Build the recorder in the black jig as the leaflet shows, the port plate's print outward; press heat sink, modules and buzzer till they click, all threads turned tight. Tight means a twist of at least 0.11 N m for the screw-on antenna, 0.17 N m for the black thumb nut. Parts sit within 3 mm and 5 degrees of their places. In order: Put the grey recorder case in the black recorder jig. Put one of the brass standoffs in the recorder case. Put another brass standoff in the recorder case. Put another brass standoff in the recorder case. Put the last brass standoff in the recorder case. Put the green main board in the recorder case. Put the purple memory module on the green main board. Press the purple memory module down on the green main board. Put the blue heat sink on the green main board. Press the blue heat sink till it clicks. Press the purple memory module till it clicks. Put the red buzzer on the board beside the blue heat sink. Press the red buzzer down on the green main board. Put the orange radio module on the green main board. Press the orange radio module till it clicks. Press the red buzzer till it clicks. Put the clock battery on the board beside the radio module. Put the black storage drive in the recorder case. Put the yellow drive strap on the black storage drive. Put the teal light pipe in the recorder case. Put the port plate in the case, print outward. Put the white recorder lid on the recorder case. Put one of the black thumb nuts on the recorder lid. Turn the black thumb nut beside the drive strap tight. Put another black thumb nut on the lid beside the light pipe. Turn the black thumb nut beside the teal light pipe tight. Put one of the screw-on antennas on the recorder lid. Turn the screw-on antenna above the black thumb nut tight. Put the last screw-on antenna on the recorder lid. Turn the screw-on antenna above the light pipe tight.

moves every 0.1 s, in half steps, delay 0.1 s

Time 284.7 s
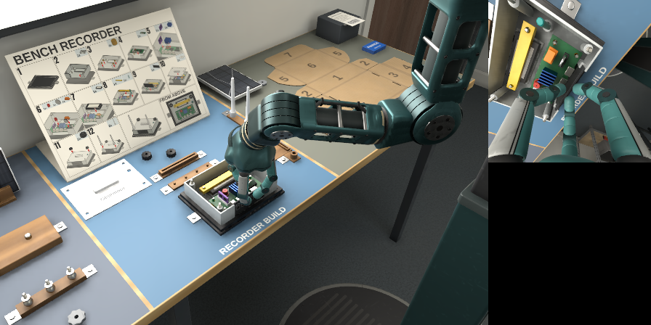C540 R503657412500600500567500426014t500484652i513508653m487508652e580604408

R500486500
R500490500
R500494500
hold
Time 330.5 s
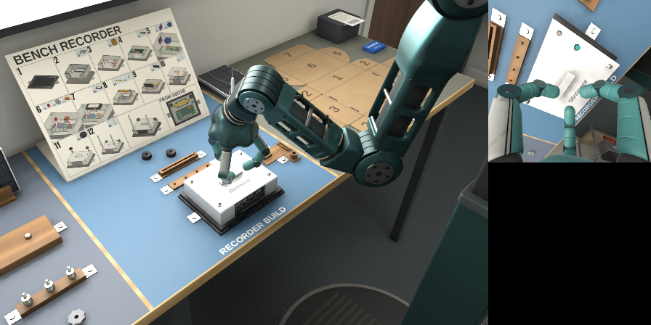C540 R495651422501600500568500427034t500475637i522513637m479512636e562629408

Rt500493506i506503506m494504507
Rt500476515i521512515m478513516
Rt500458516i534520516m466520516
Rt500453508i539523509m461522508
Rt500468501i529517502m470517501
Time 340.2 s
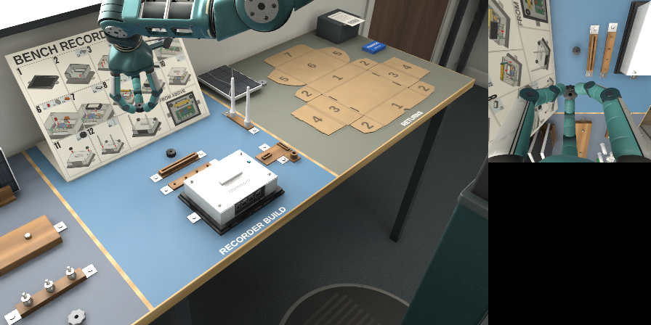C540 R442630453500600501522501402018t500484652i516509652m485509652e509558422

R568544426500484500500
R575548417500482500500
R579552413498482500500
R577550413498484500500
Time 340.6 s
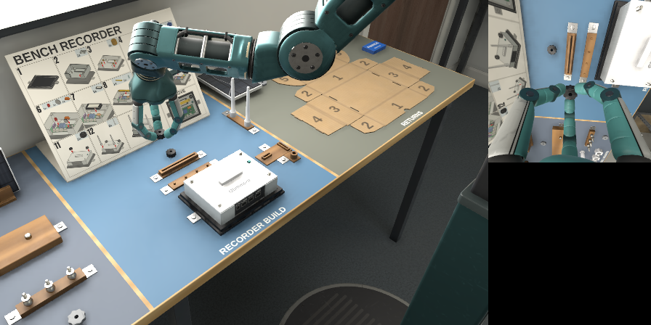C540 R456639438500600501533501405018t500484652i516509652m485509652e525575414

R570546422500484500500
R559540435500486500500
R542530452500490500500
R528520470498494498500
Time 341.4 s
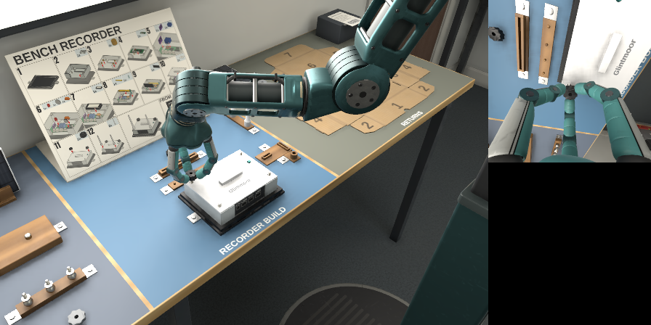C540 R472649420500600500544500410018t500484652i516509652m485509652e546587407

hold
R500504502502500498500
R498510502504498498500
R498512500502494498500
R498510500500490500500
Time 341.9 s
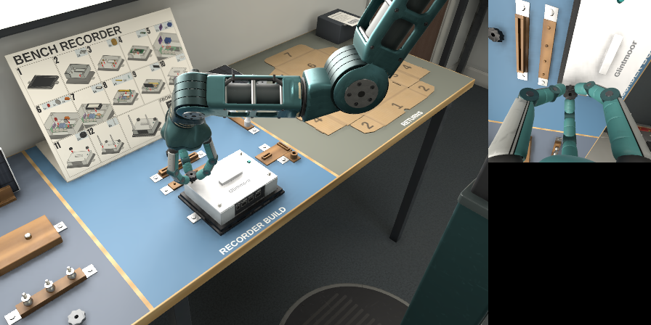C540 R472651420501600501545501411018t500484652i516509652m485509652e545586406

R500508500500476500500
R500506500500460500500
R500504500500444500500
R500504498500436500500
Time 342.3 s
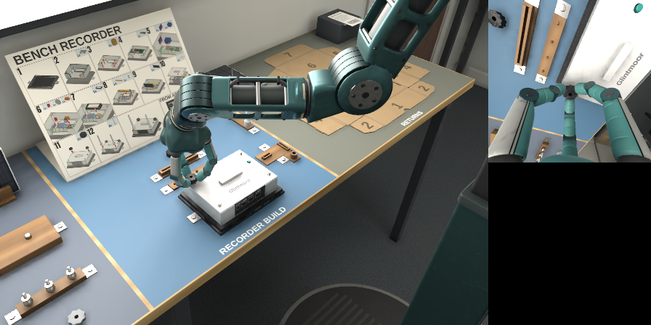C540 R472652420501600501562500422018t500484652i516509652m485509652e547587407

R500504498500432500500i487492493m511495495
R498502498500436502500
R498502498500458502500
hold
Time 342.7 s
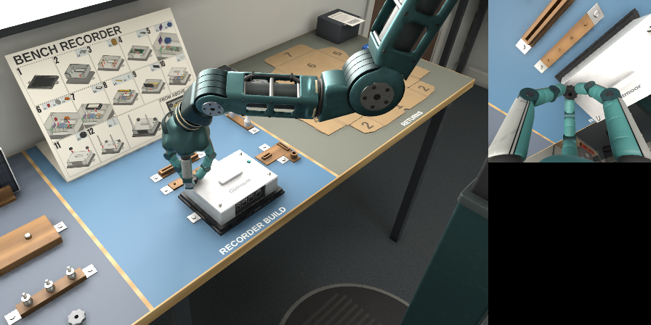C540 R472653420500600502590501457018t500484652i516509652m485509652e553589408

hold
hold
R498502498
hold
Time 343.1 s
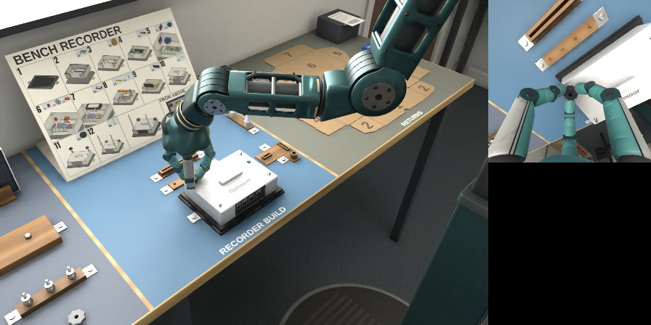C540 R472653420500600502591501459018t500485652i516509652m485509652e554589409

hold
hold
hold
hold
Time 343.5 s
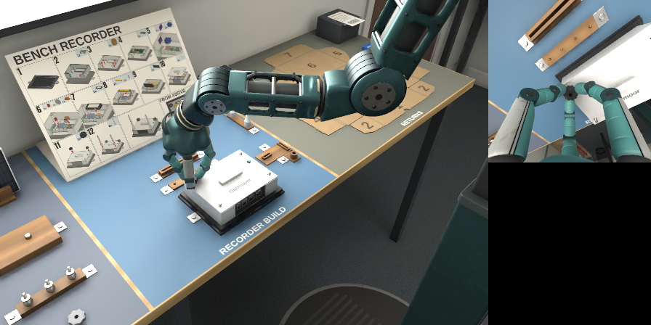C540 R472653420500600502591501459018t500485652i516509652m485509652e554589409

Ri487492493m511495495
Ri487492493m511495495
R498502498498518500500t500510495i485490491m513494493
R500502498498556500500i485490491m514494493
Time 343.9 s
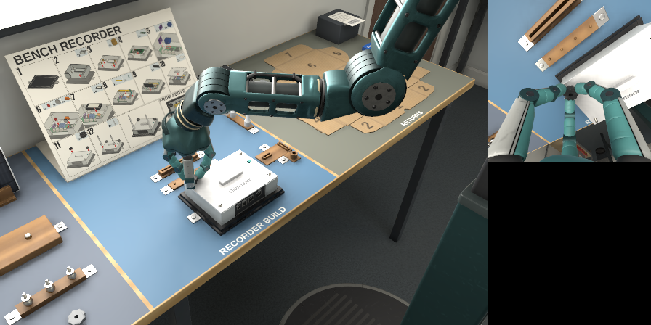C540 R472653420500600502591501459018t500485652i516509652m485509652e554589409

R500502498498590500500i485490491m514494493
R500502500500610500500i485490491m514494493
R500502500500618500500i485491492m514494493
R500502500500620500500i486491492m514494493
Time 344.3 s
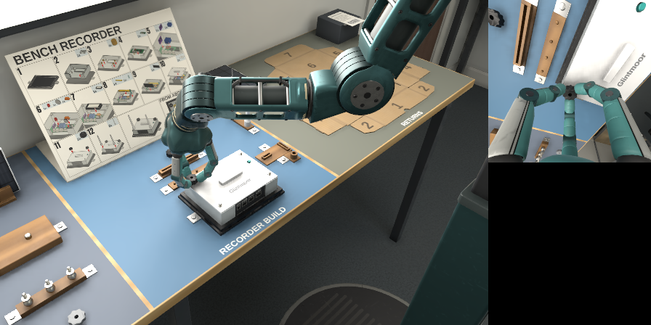C540 R472653420500600500550500414018t500484652i516509652m485509652e548587407

R500502500500620500500i486491492m514494493
R500502498500620500500i486491492m514494494
R500502498502620498500i486491492m514494494
R500502498502620498500i486491492m513494494
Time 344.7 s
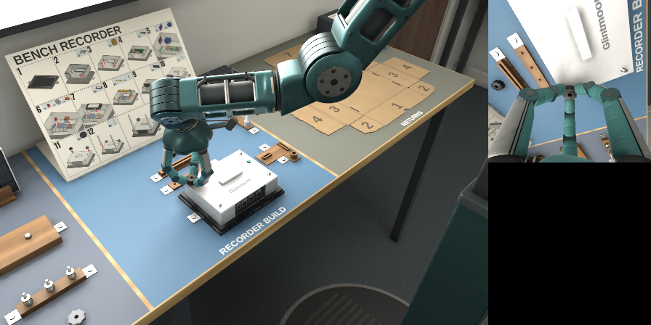C540 R472653420499600499471499404018t500484652i515509652m485509652e533581406

R500502498500618498500i486491492m513494493
R500502498500618500500i486491492m513494493
R500502498502618500500i487491493m513494494
R500500498502620498500i487491493m513494494
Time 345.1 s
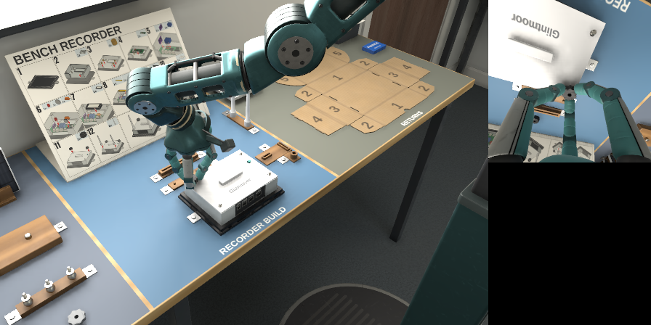C540 R472653420499600500410499456017t500483652i515509651m485509652e519571409

R500500498500620498500i487491493m513493494
R500502500498618498500t500512495i487491493m514493493
R500502500498618500500i487491493m514493493
R500502500500618500500i487491493m514493493
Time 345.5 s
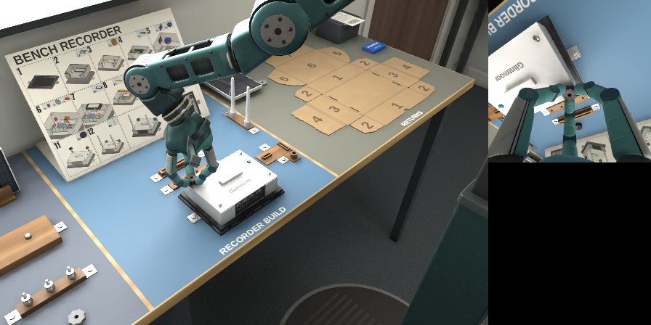C540 R472653420499600500407500536018t500484652i515509651m485509652e514566416

R500502500500618500500i487491493m514493493
R500502500500618498500i487491493m514493493
R500502500498618500500i487491493
R500502500498618500500i487490492
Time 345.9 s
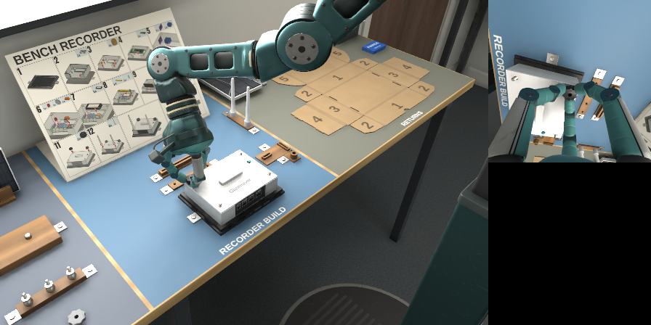C540 R472653420500600501463499593018t500484652i515509652m484509652e525575420

R500502500500620500500i487490492
R502504500500620498500i487490492
R502504500500618500500i487490492
R502504500500618500500i487490492
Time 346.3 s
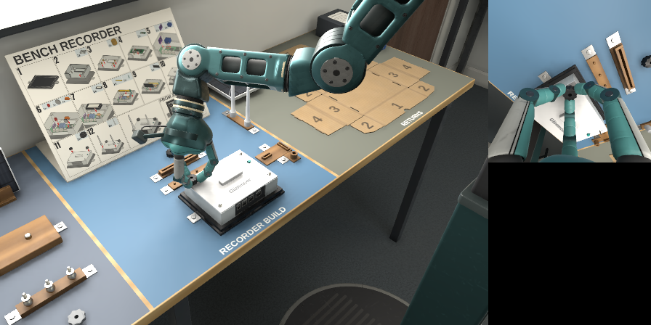C540 R472653420500600500543500590018t500484652i515509652m484509652e540584418

R502502500500616500500i487490492
R502502500500612500500i487490492
R502504498500602500500i487490492
R502502498500566502500i487490492
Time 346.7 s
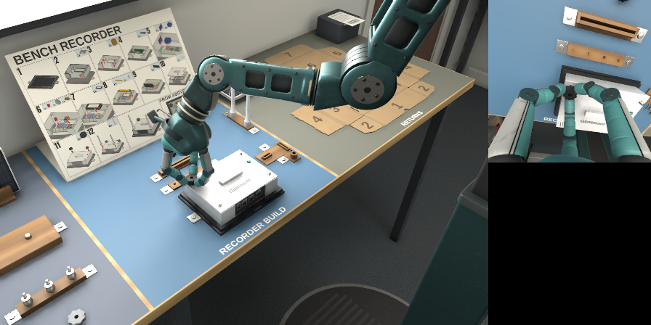C540 R472653420500600500594500533018t500484652i515509652m484509652e552588413

R502502498500528502500i486490492
Ri486490492
Ri486490492
Rt500509496i489492494m511494495
Rt500503498i496497498m504498498
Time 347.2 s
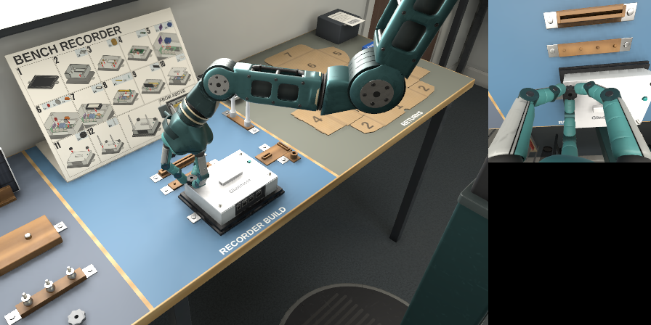C540 R472653420499600500599501513019t500483652i516509652m484509652e555589411

Rt500499500i501500500m499500500
Rt500499500
Rt500498500i501501500m498501500
Rt500498500i502501500m498501500
Rt500497500i502501500m497502500
Ri502501500m499501500
Rt500497500i501500500
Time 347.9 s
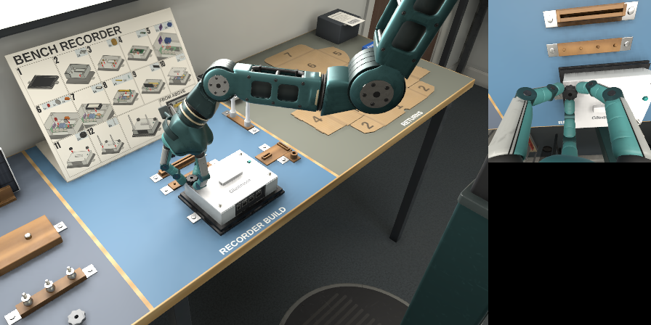C540 R472653419499600500599501513025t500480652i519511652m482511652e555589411

Rm499500500
R500500500500496500500
R500498500500464498500
R500494500500428498500
R498492502500400500500
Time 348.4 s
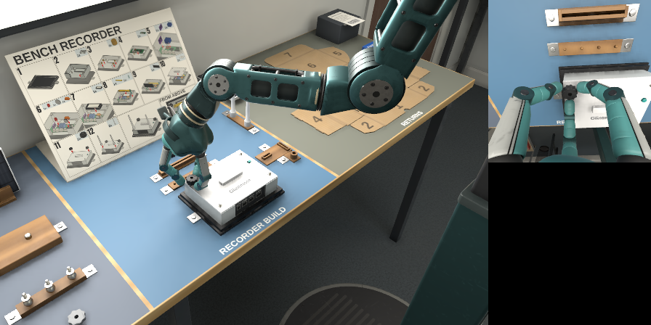C540 R473653419500600500598500522028t500477652i519511652m480511652e554589412

R500496502500388500500
R498498502500384500500
R498500500498382500500
R498500500498382500500
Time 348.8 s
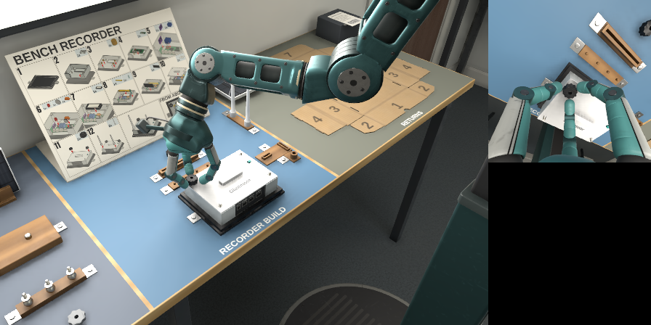C540 R473652420500600501557499582028t500477652i519511652m480511652e546586416

R498500500500382500500
R498498500500384500500
R500498500500384498500
R500498500500382498500
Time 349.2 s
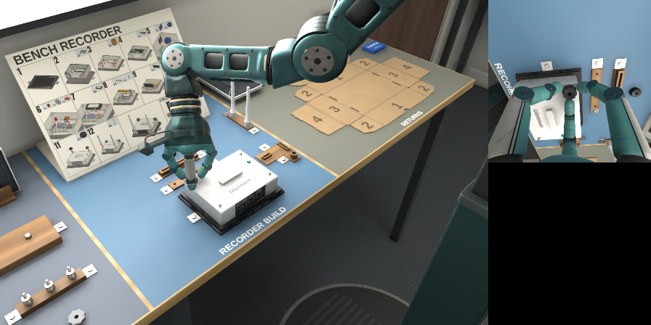C540 R472653420499600500478499597028t500477652i519511652m480511652e531578420

R500500498500382498500
R500500498500384500500
R500500498500384500500
R500498498500382500500
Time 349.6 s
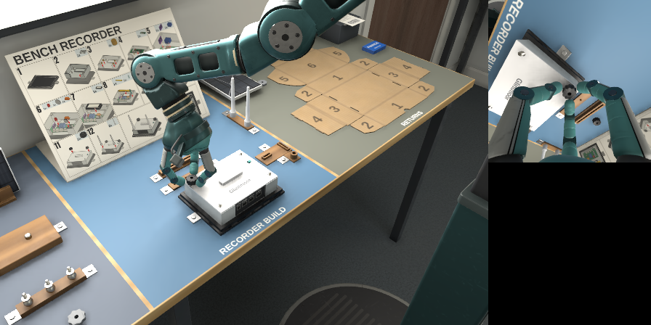C540 R472653420499600500413499549028t500477652i519511652m480511652e517568418

R500498498500382500500
R502500500502382498500
R502502500502382500500
R500500500500384500500
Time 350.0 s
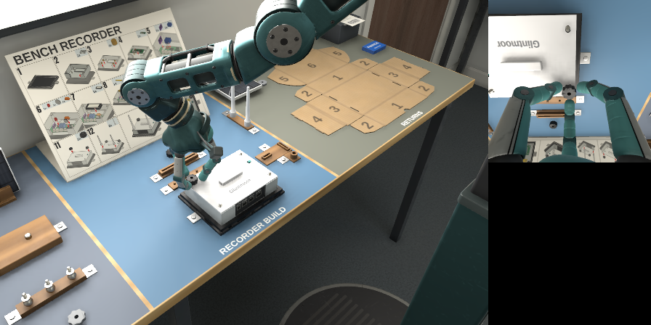C540 R472652420500600500405500469028t500477652i519511652m480511652e516568411

R502500500500384500500
R500500500502382500500
R502500500502382500500
R502500500500382500500
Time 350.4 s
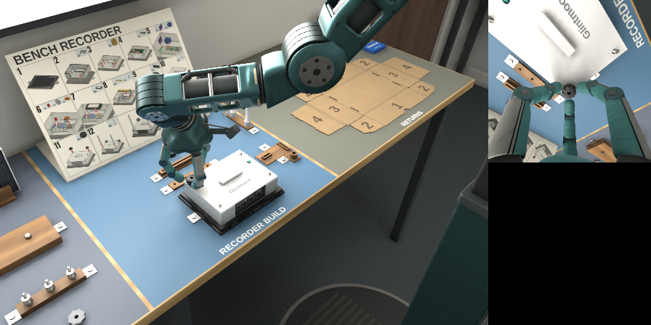C540 R472652420500600499458499409028t500477652i519511652m480511652e529578406

R502500500500384500500
R502502500500384500500
R502500500500384500500
R502500502500386502500
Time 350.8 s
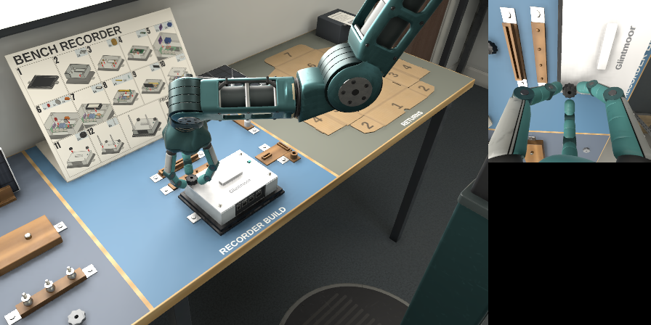C540 R472652419501600500539499408028t500477652i519511652m480511652e544586406

R502500502500392502500
R500500502500412502500
R498500502500450502500
hold
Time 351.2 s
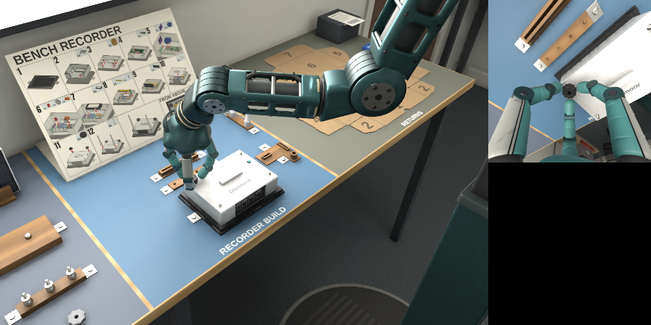C540 R472652419500600500591500458028t500477652i519511652m480511652e554589409

R500500500
hold
Rt500504500i497498500m503498500
Rt500505500i496498500m504498500
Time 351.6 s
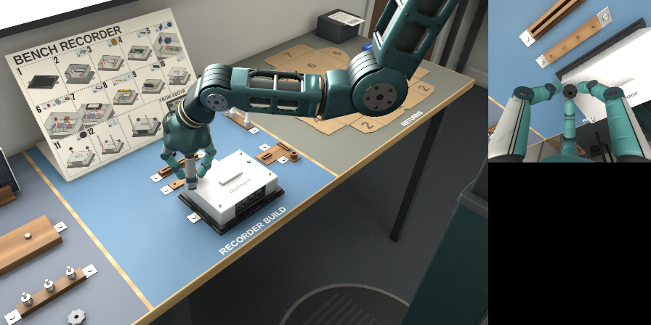C540 R472652420499600500594501465028t500477652i519511652m480511652e555589409

Rt500505500i496498500m504498500
Ri498499500m504498500
Rt500499500i501500500m504498500
Rt500502499i498499499m501499499
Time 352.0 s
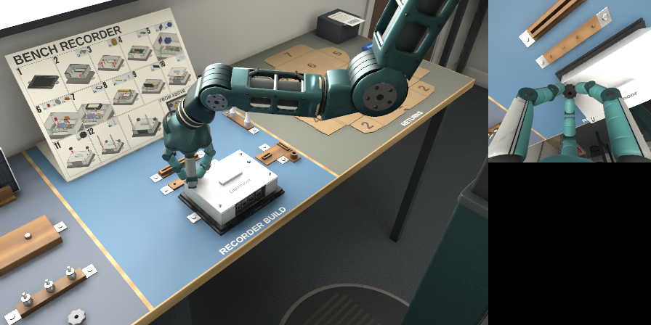C540 R472652420500600500594500465021t500481653i517510653m485509653e555589409

Rt500507497i492495496m506497496
Rt500511496i488493494m510494495
R500500500500514500500
R502500500500552498500t500509496
R502500498500586498500m510494495
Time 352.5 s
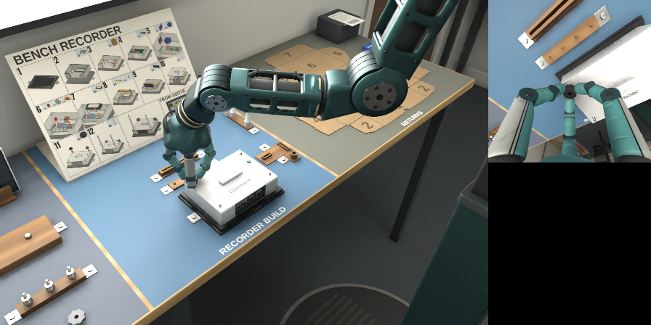C540 R472652420500600500591500458018t500483652i516509652m485508652e555589409

R500500498500606500500i489493495
R500500498502614500500t500510495i488492494m512493494
R500500498502618500500t500512495i486492493m513493493
R500500498502618498500t500512494i486491492m514492492
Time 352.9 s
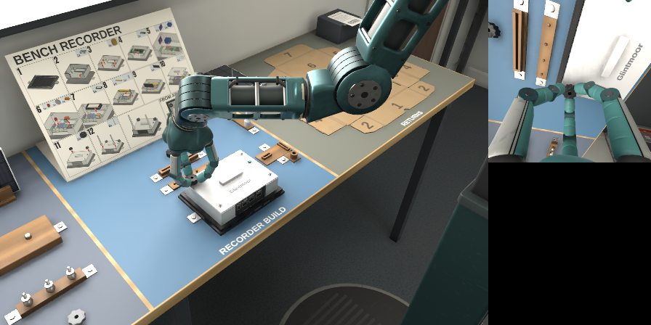C540 R472652420500600500539500408018t500483652i516509652m486508652e547587407

R500500498500618498500
R500500498500620498500
R500500498500620498500
R500500498500618498500
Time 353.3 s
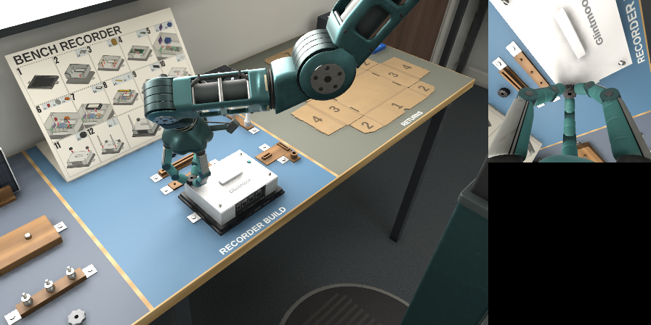C540 R472653420500600500458500409017t500483652i515509652m486508652e531580406

R500500498500618500500
R500500498500618500500
R500500498500620498500
R500500498498618498500
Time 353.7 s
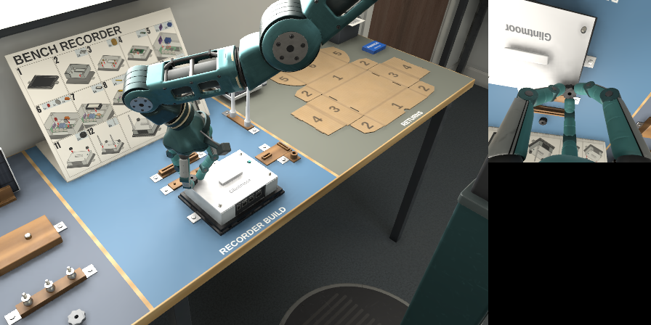C540 R472653420500600501405500469017t500483652i515509652m486508652e517569410

R500500498498618500500
R500500498500618500500
R500500500500618500500
R500500500500616502500
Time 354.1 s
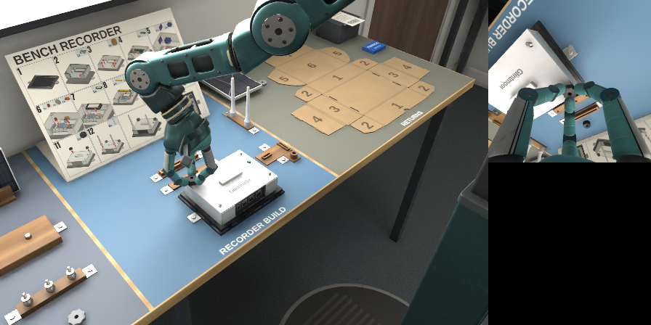C540 R472653420501600501413500550017t500483652i515509652m485508652e515566417

R500500500500616502500
R500500500500618502500
R500500500500618500500
R502500498500618500500
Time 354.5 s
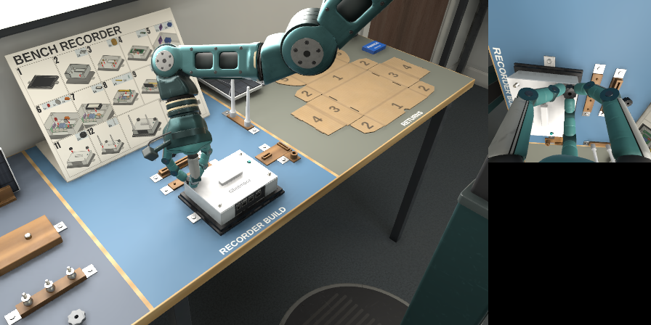C540 R472653420500600501478499598017t500483652i515509652m485508652e528576420

R502502498500618500500
R502500498500618502500
R502500498500616502500
R504502498502616502500
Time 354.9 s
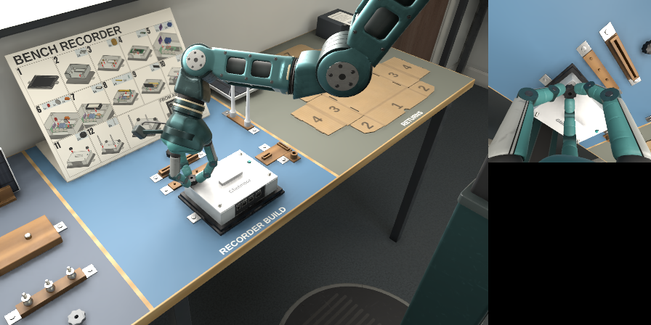C540 R472653420501600500557499582017t500483652i515509652m485508652e543585417

R502502500502612500500
R502500500502604500500
R502500498500572502500
R500500498502534502500
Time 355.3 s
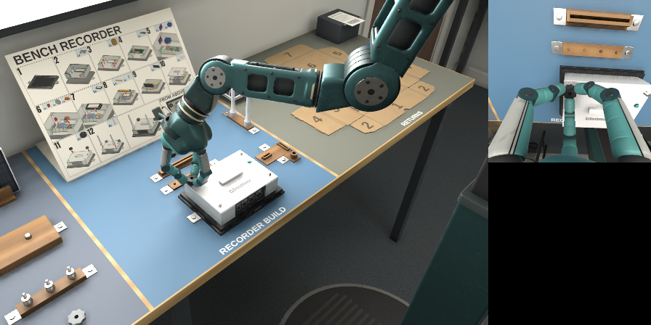C540 R472652420501600499598500521017t500483652i515509652m485508652e553589412

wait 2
Rt500510496i488492494m513492493
Rt500504498i494496497m506496497
Rt500499500i500500499m499500500
Ri501500500
Rt500499500i501500500m499501500
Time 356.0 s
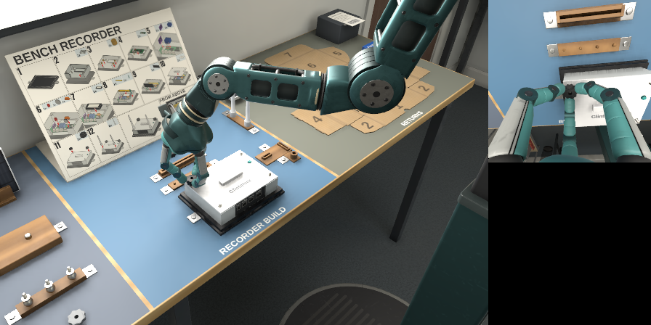C540 R472652420500600500599501513020t500482652i517510652m485509652e555589411

Rt500498500i501501500m498501500
Rt500497500i502501500m498501500
Rm498501500
hold
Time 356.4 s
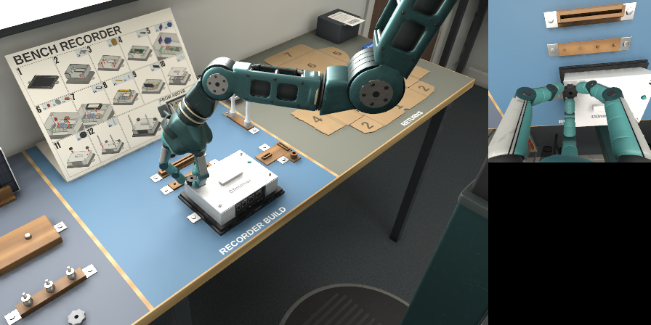C540 R472653419500600500599500513024t500480652i519511652m483510652e555589411

Rm499501500
Rt500499500m499501500
R502500500500472498500
R502500500500434498500
R500500502498404498500
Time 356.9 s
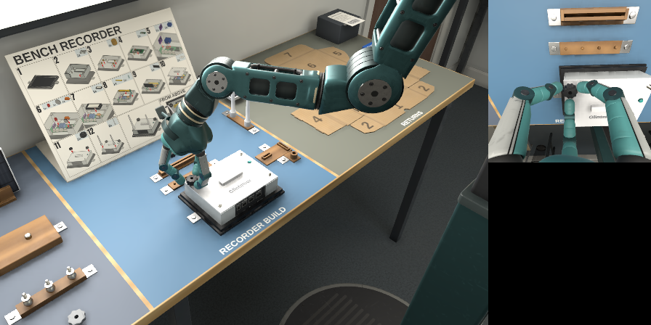C540 R472653419501600500597499525028t500478652i519511652m481511652e554589411

R500502502498390500500
R498500502498384500500m499500500
R498500500498382500500
R498498500498382500500
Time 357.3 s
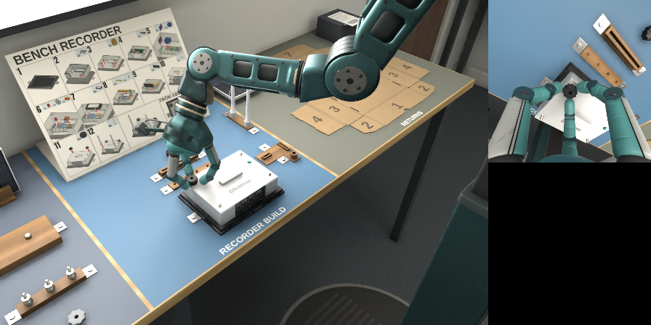C540 R473653420501600500552499585028t500478652i520511652m481511652e546586416

R498498500498382500500
R498498500500382500500
R500500500500382500500
R500500500500382498500
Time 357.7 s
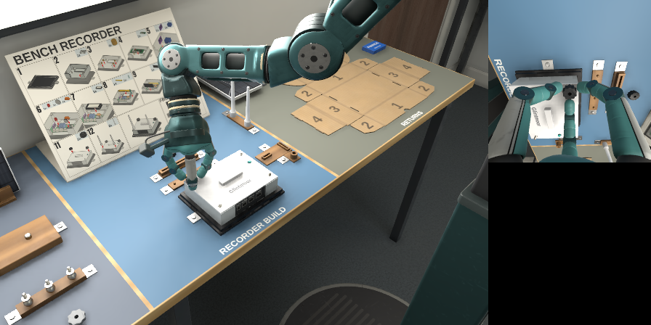C540 R472653420500600501472499596028t500478652i520511652m480511652e531578420

R500500500498382498500
R500498498498382498500
R502498498500382498500
R500498498500384500500
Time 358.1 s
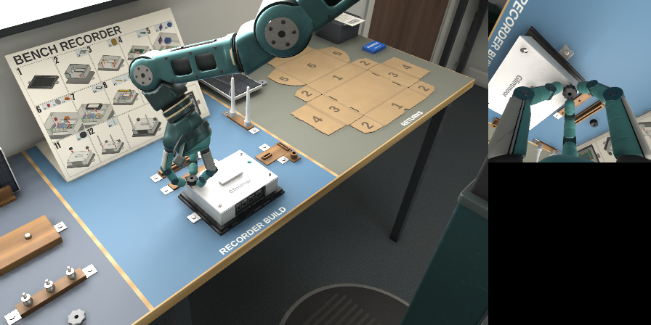C540 R472653420501600500410501544028t500478652i520511652m480511652e516567418

R500500498500382500500
R500500500500382500500
R502500500500382500500
R502500500500384500500
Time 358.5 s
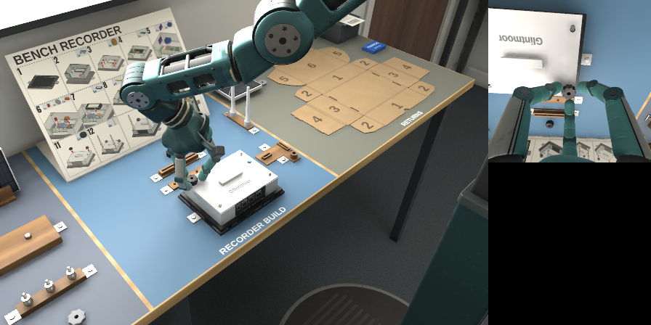C540 R472653420500600500407500464028t500478652i520511652m480511652e515567411

R502500500500382500500
R502500500500384500500
R502500500500382500500
R502500500500382500500
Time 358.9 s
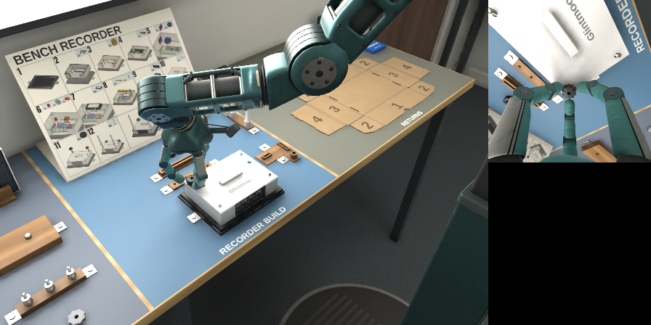C540 R472653419500600499464500407028t500478652i520511652m480511652e528578406

R502500500500384500500
R502502500500384500500
R502502500500384500500
R502500502500386500500
